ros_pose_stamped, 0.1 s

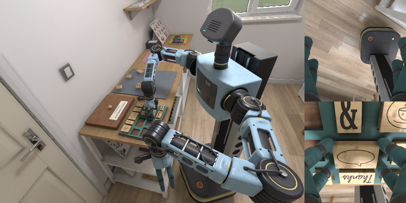R 385 -188 37, 0 0 -100, -53 -85 0, 57, tips 19 -36 131, 19 37 131, -19 37 131, -19 -36 131. L 431 287 181, 0 0 -100, 0 -100 0, 112, tips 19 66 131, 19 -66 131, -19 -66 131, -19 66 131. Base. Camera 464 582 777, -9 -77 -64, -97 22 -12
right_pose: {position: {x: 0.3850, y: -0.1884, z: 0.0367}, orientation: {x: 0.961, y: -0.278, z: -0.001, w: 0.000}}
right_gripper: {position: 0.0567}
right_thumb: {thumb_x: 0.0187, thumb_y: -0.0355, thumb_z: 0.1307}
right_index: {index_x: 0.0186, index_y: 0.0374, index_z: 0.1310}
right_middle: {middle_x: -0.0186, middle_y: 0.0372, middle_z: 0.1309}
right_ring: {ring_x: -0.0186, ring_y: -0.0359, ring_z: 0.1310}
left_pose: {position: {x: 0.4311, y: 0.2866, z: 0.1806}, orientation: {x: 1.000, y: 0.000, z: -0.001, w: 0.000}}
left_gripper: {position: 0.1117}
left_thumb: {thumb_x: 0.0186, thumb_y: 0.0661, thumb_z: 0.1310}
left_index: {index_x: 0.0186, index_y: -0.0661, index_z: 0.1310}
left_middle: {middle_x: -0.0186, middle_y: -0.0661, middle_z: 0.1310}
left_ring: {ring_x: -0.0186, ring_y: 0.0661, ring_z: 0.1310}
base: {forward: 0.0000, left: 0.0000, turn_left: 0.000}

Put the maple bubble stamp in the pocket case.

right_pose: {position: {x: 0.3847, y: -0.1884, z: 0.0325}, orientation: {x: 0.961, y: -0.278, z: 0.000, w: 0.000}}
right_gripper: {position: 0.0421}
right_thumb: {thumb_x: 0.0187, thumb_y: -0.0264, thumb_z: 0.1297}
right_index: {index_x: 0.0186, index_y: 0.0212, index_z: 0.1291}
right_middle: {middle_x: -0.0186, middle_y: 0.0213, middle_z: 0.1290}
right_ring: {ring_x: -0.0186, ring_y: -0.0210, ring_z: 0.1291}
left_pose: {position: {x: 0.4312, y: 0.2867, z: 0.1805}, orientation: {x: 1.000, y: 0.000, z: -0.001, w: 0.001}}
base: {forward: 0.0000, left: -0.0001, turn_left: 0.000}
